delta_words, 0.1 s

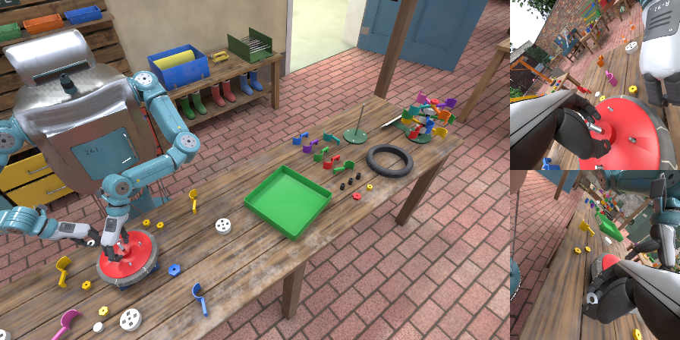R -622 864 493, 0 100 1, 99 0 16, 17, tips 15 31 124, 24 62 125, 5 63 125. L -477 824 449, 1 100 1, 16 -1 99, 40, tips 15 -21 124, 23 -75 125, 6 -76 125. Base. Camera 946, -3 72 69, 100 4 0

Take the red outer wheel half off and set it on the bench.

R left 11 down 33 away 4 ccw 1 close 15t503523492i498489497m500489496 L right 1 down 13 tipaway 0 open 4t500502500i500500500m500501500 B500500500
